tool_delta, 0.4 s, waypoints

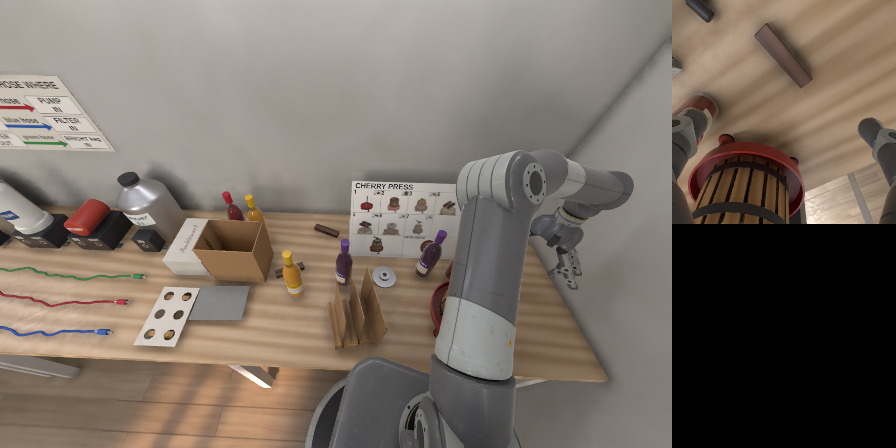R 605 660 421, -4 100 -4, 76 0 -65, 132, tips 0 -79 176, 30 125 157, 0 77 178, -30 122 159. Base. Camera 841, 0 76 65, 100 0 0

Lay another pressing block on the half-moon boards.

R521504541502504551501t500500499i500499500m500500500r500503497 B500500500
